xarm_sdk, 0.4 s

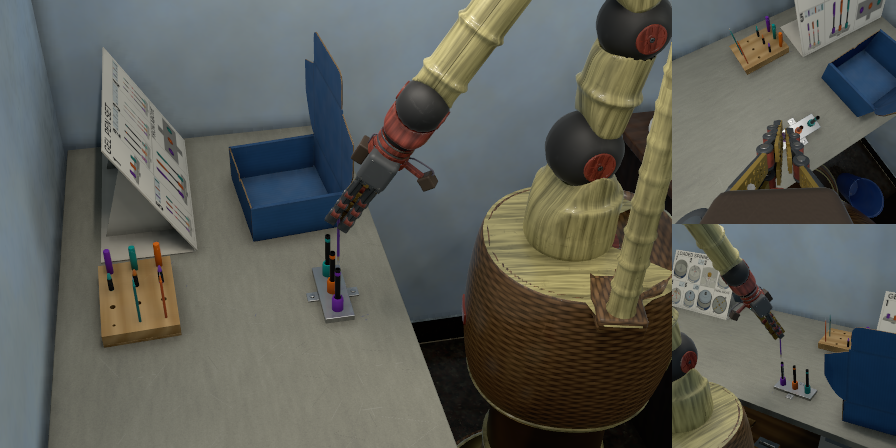R 434 48 229, 45 -11 -88, -24 -97 0, 3. Base. Camera 367 1310 1193, 5 -79 -61, -100 -6 0
arm.set_servo_cartesian([433.9, 47.7, 228.8, 179.8, -27.9, -13.6])
arm.set_gripper_position(20)
base.move(0.0, 0.0, 0.0)

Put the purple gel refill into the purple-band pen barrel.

arm.set_servo_cartesian([433.4, 46.6, 219.0, 179.3, -28.4, -13.4])
arm.set_gripper_position(0)
